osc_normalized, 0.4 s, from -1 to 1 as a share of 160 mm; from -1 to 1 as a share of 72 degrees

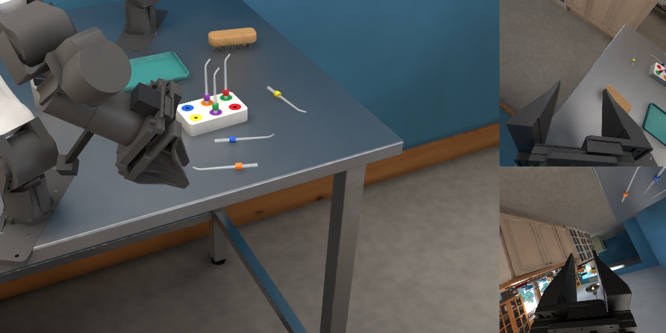R 291 -325 115, 76 29 -58, -19 95 23, 33. L 302 359 122, 68 -42 -60, -49 -87 5, 75. Camera 480 -1009 644, -12 80 -60, 99 14 0

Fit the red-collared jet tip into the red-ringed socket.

[0.022, 0.207, 0.098, 0.022, 0.109, 0.013, 0.38, 0.000, 0.000, 0.000, 0.000, 0.000, 0.000, -1.00]
